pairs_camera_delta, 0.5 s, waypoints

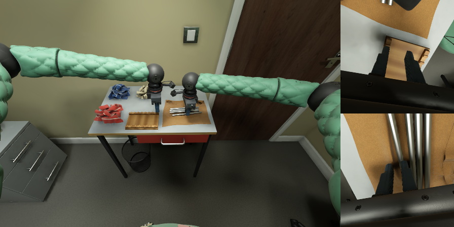R 100 -8 817, 0 69 72, -14 -72 68, 16. L -71 -32 770, 0 69 73, 7 72 -69, 30. Base. Head 0 46. Camera 1418, 0 -69 -72

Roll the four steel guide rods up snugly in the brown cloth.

R: position x=-1 y=-2 z=+4 | L: position x=+0 y=+0 z=+0
